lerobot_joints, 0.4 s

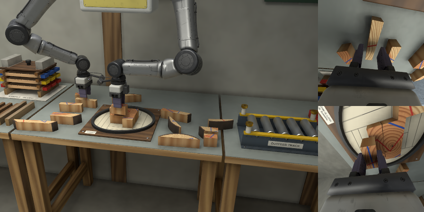R joints -24 16 -77 105 -20 -85 -6, -51 11 919, 0 0 -100, 100 -10 0, 30. L joints -13 48 -55 111 15 -63 -33, 139 259 877, 0 0 -100, -100 7 0, 37. Torso joints 631. Base. Camera -1248 -352 1454, 91 13 -40, 15 -99 2
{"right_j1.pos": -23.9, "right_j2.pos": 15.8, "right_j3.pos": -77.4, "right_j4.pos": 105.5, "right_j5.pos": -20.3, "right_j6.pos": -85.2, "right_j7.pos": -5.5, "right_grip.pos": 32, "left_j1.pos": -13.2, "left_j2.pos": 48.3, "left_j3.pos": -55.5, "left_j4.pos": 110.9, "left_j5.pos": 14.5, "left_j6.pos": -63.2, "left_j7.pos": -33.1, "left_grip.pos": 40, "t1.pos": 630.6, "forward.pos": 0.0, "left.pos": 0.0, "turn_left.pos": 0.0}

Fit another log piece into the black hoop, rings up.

{"right_j1.pos": -23.9, "right_j2.pos": 13.6, "right_j3.pos": -80.1, "right_j4.pos": 102.6, "right_j5.pos": -21.3, "right_j6.pos": -85.2, "right_j7.pos": -7.7, "right_grip.pos": 24, "left_j1.pos": -13.2, "left_j2.pos": 48.3, "left_j3.pos": -55.5, "left_j4.pos": 110.9, "left_j5.pos": 14.5, "left_j6.pos": -63.1, "left_j7.pos": -33.1, "left_grip.pos": 40, "t1.pos": 630.6, "forward.pos": 0.0, "left.pos": 0.0, "turn_left.pos": 0.0}
